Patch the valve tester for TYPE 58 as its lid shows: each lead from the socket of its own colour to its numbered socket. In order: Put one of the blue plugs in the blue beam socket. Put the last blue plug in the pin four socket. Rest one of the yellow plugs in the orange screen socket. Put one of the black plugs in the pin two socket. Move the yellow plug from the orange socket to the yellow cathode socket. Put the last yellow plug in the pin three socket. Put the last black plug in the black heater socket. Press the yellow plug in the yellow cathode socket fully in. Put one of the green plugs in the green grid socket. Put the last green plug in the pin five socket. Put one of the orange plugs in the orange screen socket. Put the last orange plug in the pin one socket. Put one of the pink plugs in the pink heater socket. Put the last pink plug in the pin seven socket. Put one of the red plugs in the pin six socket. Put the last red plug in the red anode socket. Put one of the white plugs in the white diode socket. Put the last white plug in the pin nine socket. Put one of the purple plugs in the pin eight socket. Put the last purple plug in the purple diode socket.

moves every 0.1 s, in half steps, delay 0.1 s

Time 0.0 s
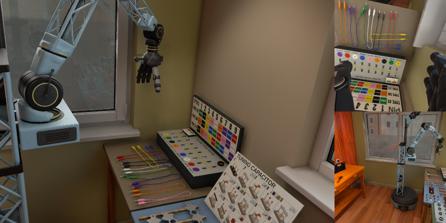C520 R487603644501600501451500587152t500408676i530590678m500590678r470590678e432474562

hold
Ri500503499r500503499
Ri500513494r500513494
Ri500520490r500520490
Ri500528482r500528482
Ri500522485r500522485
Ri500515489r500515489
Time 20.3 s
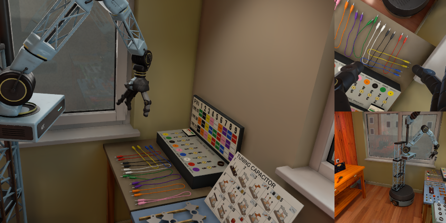C520 R472636628496600492423503564099t500433676i530619662m500555678r470619662e431487564

R527538574496468505500t500509500m500488490
R525540576499468504500t500509500m500489486
R525540576499468504500t500509500m500490487
R527540574498468506500t500509499m500490491
R530538574498468506500t500510495m500490496
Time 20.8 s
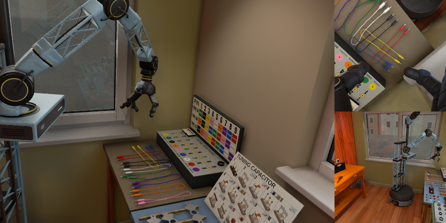C520 R479646648494599487407500538068t500445676i530619662m500536664r470619662e445504577

R527538574498468506500t500511490m500490499
R525536570498468506500t500511486m500495500
R521532562499474504500t500511486m500495500
R519526549500480503500t500510491m500495500
R512518533500486503500t500508495
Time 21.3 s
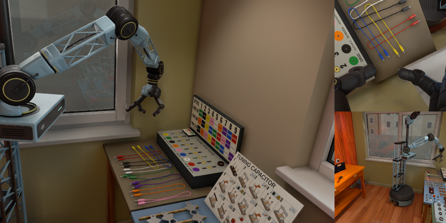C520 R487656668492598482401494509037t500464661i530619662m500524660r470619662e454527593

R506510521500490500500t500507499
R504506511500494500500t500506500
Rt500506501
Rt500505500
Rt500505500
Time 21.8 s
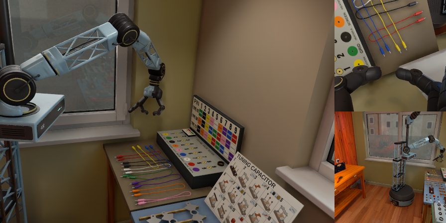C520 R488659672492598481400493502025t500472658i530619662m500520660r470619662e454531595

Rt500501499i500505495m500498499r500505495
R498506499t500501500i500506495m500500499r500506495e497502500
R500518500t500502500m500501500e497516500
R500534500i500503497m500501500r500503497e500532500
R500546500i500503497r500503497e502542501
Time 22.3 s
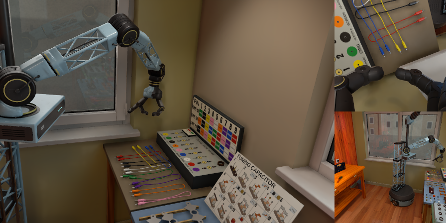C520 R488660672493598481400493502021t500476658i530622660m500520660r470622660e454532596

R501548498e502542501
R500540500e500538500
R500536500e498536499
R498538499e498538499
R500540497e500540497
